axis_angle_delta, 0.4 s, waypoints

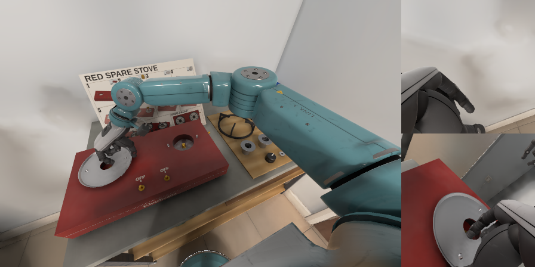R 502 105 910, 0 -4 -100, 0 100 -4, 31, tips 15 16 124, 15 79 125, 7 45 63. L 543 513 1007, 0 -1 -100, -95 -31 0, 10, tips 15 -29 124, 16 -65 125, 6 -43 74. Base. Head -23 46. Camera 181 -31 1272, 64 -27 -72, -39 -92 0

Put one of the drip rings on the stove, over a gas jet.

right position: 0.0 0.0 -0.3; rotation: 1.00 0.05 0.02 0.1; gripper: 1.6; thumb: 0.1 1.2 -0.2; index: 0.1 -1.2 -0.2; middle: 0.0 0.0 0.0
left position: 0.0 0.0 0.0; gripper: 1.1; thumb: 0.0 0.0 0.0; index: 0.0 0.0 0.0; middle: 0.0 0.0 0.0
base: 0.0 0.0 0.0
head: 0.1 0.0
